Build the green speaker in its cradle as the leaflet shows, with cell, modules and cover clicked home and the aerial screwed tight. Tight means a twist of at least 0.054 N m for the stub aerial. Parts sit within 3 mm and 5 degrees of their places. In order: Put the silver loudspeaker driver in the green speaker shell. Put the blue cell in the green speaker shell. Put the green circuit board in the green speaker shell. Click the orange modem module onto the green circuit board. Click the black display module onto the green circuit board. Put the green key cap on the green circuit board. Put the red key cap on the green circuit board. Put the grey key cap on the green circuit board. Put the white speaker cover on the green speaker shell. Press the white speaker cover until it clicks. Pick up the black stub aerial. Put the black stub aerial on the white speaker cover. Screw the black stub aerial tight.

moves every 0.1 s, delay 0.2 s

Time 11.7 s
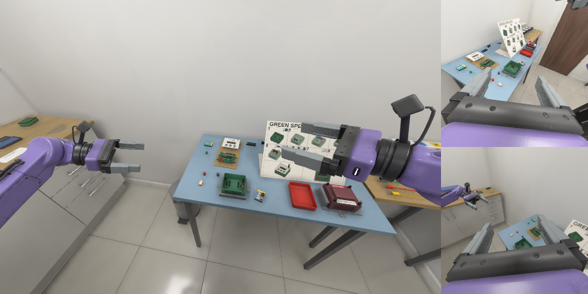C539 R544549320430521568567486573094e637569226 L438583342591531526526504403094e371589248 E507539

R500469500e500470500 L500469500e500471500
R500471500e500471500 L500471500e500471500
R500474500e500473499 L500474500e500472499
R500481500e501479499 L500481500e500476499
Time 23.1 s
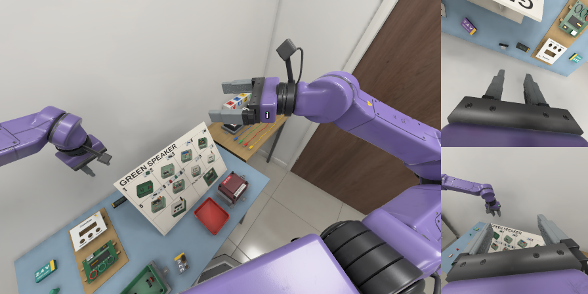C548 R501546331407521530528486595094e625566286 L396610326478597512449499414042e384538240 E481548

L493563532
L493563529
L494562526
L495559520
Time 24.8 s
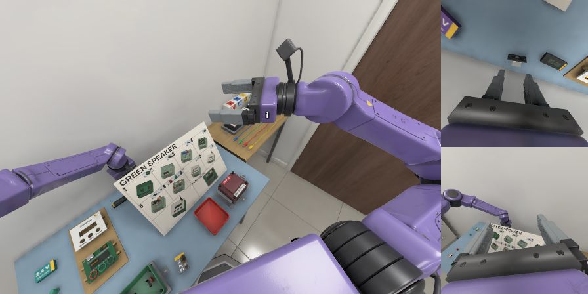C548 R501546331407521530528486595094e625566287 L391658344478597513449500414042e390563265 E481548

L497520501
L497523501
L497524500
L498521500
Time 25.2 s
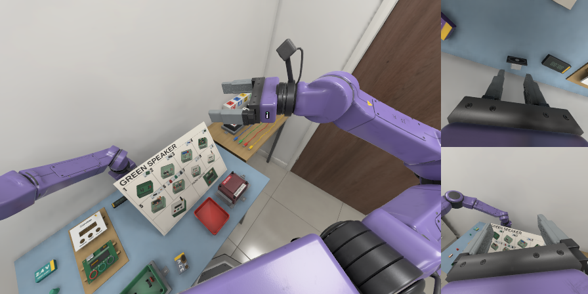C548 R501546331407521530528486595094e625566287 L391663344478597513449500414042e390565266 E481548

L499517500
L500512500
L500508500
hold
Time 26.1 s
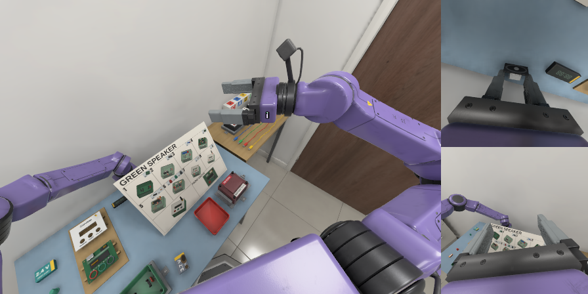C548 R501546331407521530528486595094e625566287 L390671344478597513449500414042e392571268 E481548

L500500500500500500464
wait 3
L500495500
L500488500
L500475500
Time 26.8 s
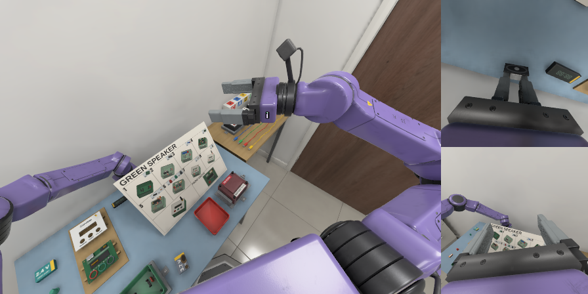C548 R501546331407521530528486595094e625566287 L390671344478597513449500414023e392571268 E481548

L500463500
L500449500
L500439500
L500431500
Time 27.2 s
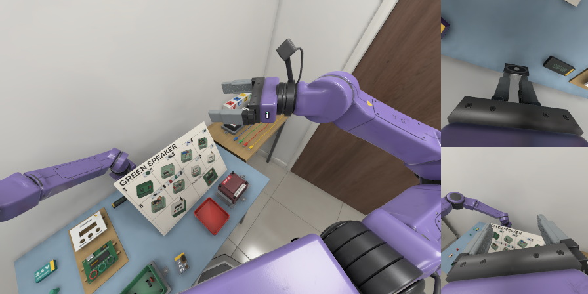C548 R501546331407521530528486595094e625566286 L390661344478597514448500414023e390565266 E481548

L501427499
L501424499
L500424499
L500431500
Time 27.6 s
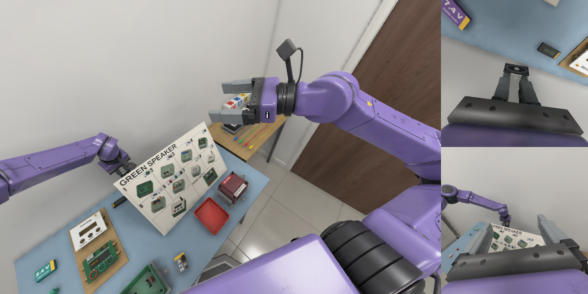C548 R501546331407521530528486595094e625566286 L390643344478596514448500414023e389557262 E481548

L500441500
L500456500
L500469500
L500482500
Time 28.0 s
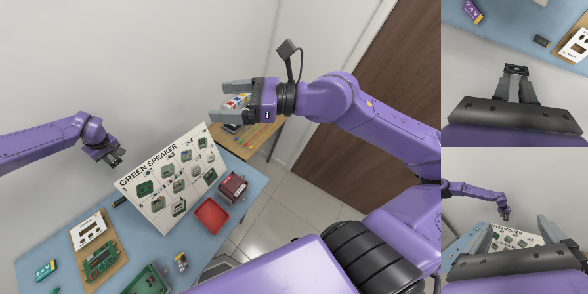C548 R501546331407521530528486595094e625566287 L390622344478597514448500414023e389547258 E481548

hold
hold
hold
hold
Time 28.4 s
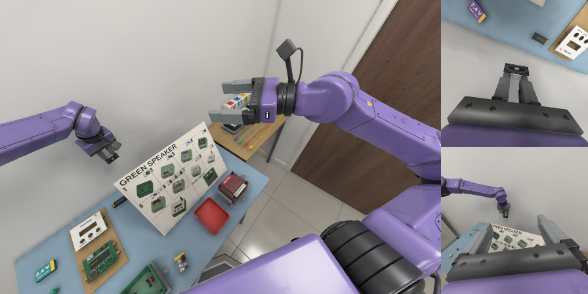C548 R501546331407521530528486595094e625566287 L390616344478597513449500414023e390544256 E481548

B500500500
B495500500
B487500500
B476500497
B466501492
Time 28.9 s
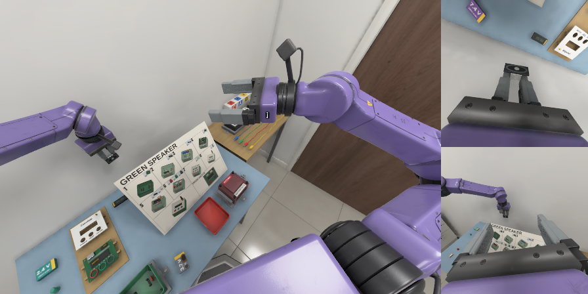C548 R501546330407521530528486595094e625566286 L390616344478597513449500414023e390543256 E481548

B457501489
B450501490
B443502491
B437502491
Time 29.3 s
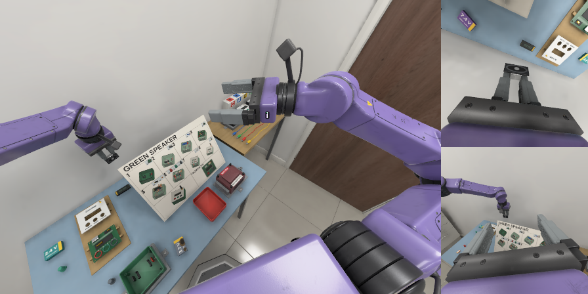C548 R501546331407521530528486595094e624566289 L390616344478597513449500414023e390544258 E481548

B433502493
B430502495
B428502496
B428502497
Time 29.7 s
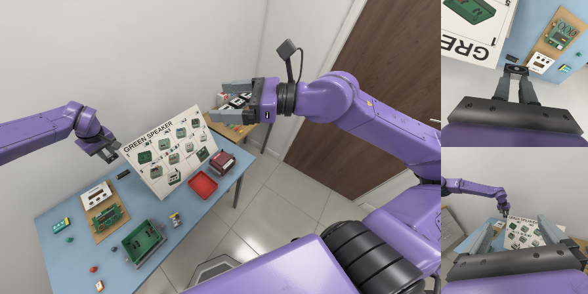C548 R501546330407521530528486595094e624566290 L390616344478597513449500414023e389543259 E481548

B430502499
B433502500
B438502502
B444502502
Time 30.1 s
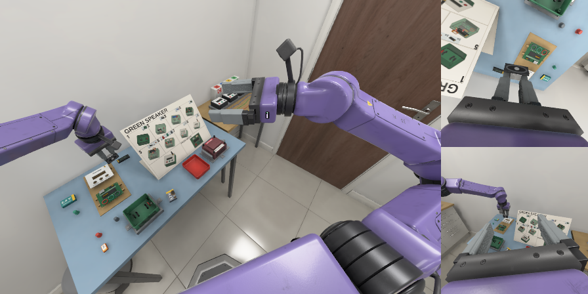C548 R501546331407521530528486595094e623566290 L390616344478597514449500414023e389544260 E481548

B450502503
B458501503
B467501504
B477501503
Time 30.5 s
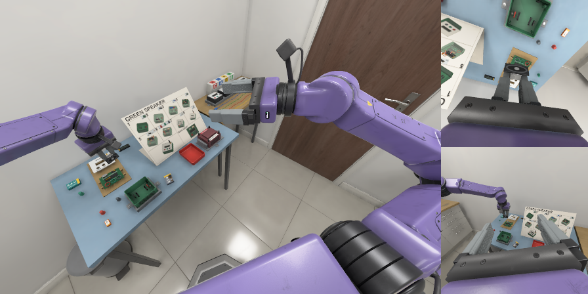C548 R501546331407521530528486595094e624566289 L390616345478597514449500414023e389544259 E481548

B487501502
hold
L499502503
hold
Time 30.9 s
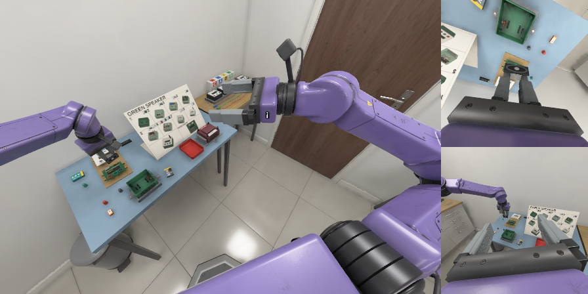C548 R501546331407520530528486595094e625566287 L390616345478596514449500414023e390544257 E481548

hold
hold
hold
hold
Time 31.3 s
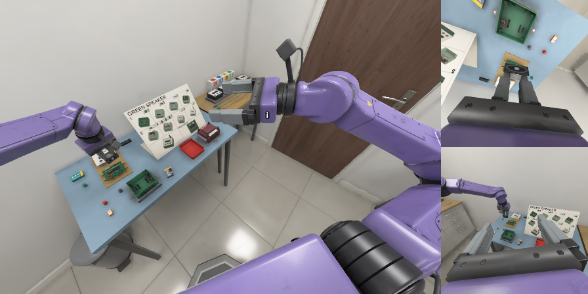C548 R501546331407521530528486595094e625566286 L390616344478597513449500414023e390544256 E481548

hold
hold
hold
hold
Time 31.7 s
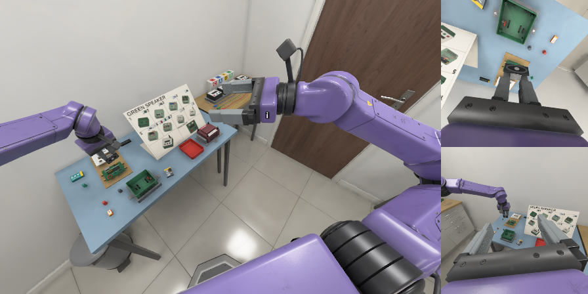C548 R501546331407521530528486595094e625566286 L390616344478597513449500414023e390544256 E481548

L504506498500501500500 B500500500
L509514497500502500500
L515526495500504500500
L521535493500505500500
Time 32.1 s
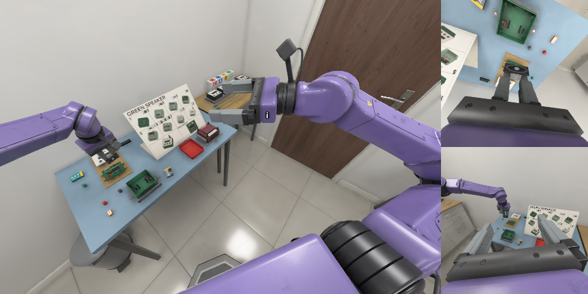C548 R501546331407521530528486595094e625566287 L391618344478597513448500415023e390544256 E481548

L526544490500507500500
L530550489500508500500
L532553488500508500500
L532555488500508499500
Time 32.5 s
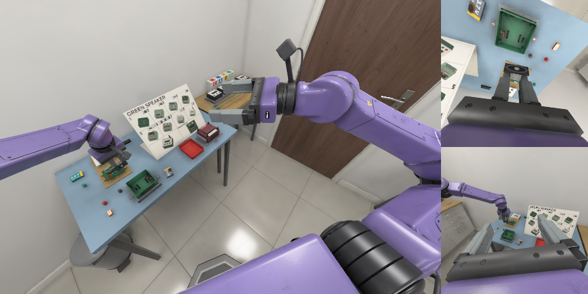C548 R501546331407521530528486595094e625566286 L397627342478597515444500417023e389546257 E481548

L528553490500507499500
L523549492500506499500
L517540494
L511532495500503500500
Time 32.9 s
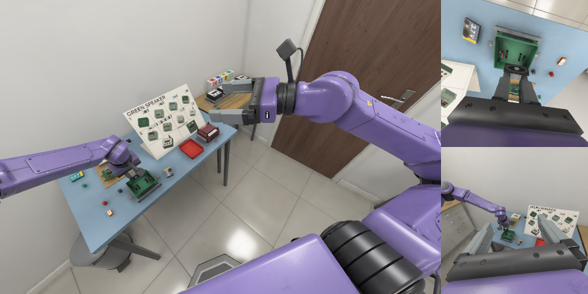C548 R501546331407521530528486595094e625566286 L406644339480597516437500422023e389552260 E481548

L507522497
L503514498
hold
hold
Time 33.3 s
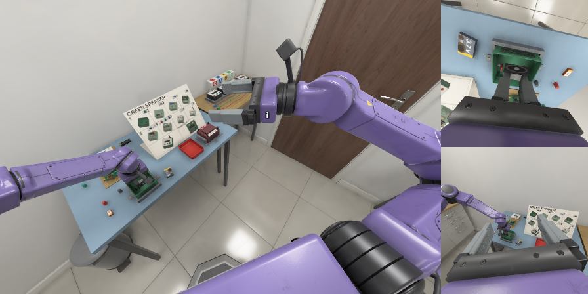C548 R501546331407521530528486595094e625566286 L409654338480597517435500424023e390557264 E481548

L500501500
hold
hold
L501503499502501498500
L501506498503501496500
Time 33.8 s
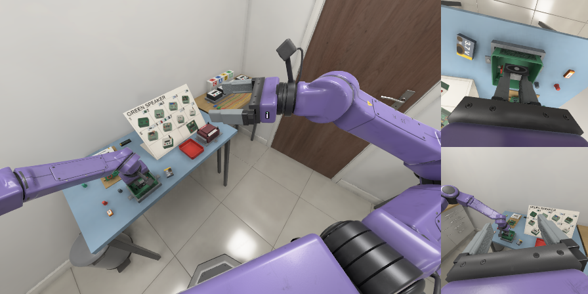C548 R501546331407521530528486595094e625566286 L409655338480597517435500424023e390557264 E481548

L500510498505501493500
L500513498507500492500
L501515499507500493500
L502516498
